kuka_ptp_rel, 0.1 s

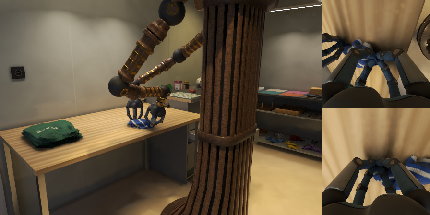R joints 14 65 -113 66 74 -61 -74, 688 -13 821, 0 0 -100, -71 71 0, 7, tips 0 -14 179, 13 0 179, 0 13 179, -13 0 179. L joints 44 40 -126 109 3 -83 134, 487 2 835, 47 0 -88, -63 -71 -33, 7, tips 0 15 174, 15 1 173, 0 -12 173, -15 0 173. Torso joints 544. Base. Camera -670 1101 1319, 68 -70 -22, -72 -69 0

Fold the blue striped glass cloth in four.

R: GRIP(6.2)
L: GRIP(0.0)
